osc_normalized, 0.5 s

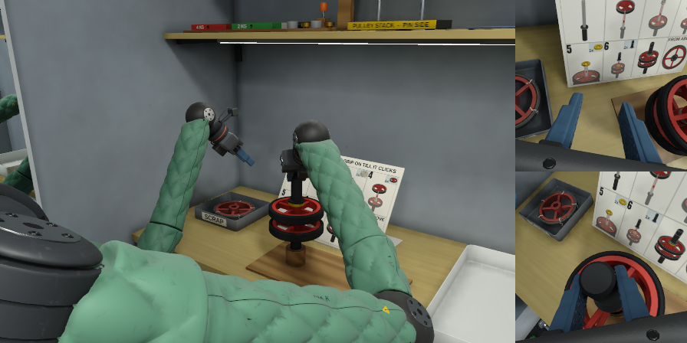R 925 129 282, 44 55 -71, 78 -63 -1, 31. L 936 339 288, 65 -24 -72, -34 -94 0, 40. Base. Camera 12 -597 680, 68 66 -31, 69 -72 -2

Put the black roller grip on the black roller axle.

[-0.001, -0.003, -0.003, -0.007, -0.006, 0.000, -0.05, -0.003, -0.002, 0.003, 0.000, 0.000, 0.000, 0.27, 0.000, 0.000, 0.000]
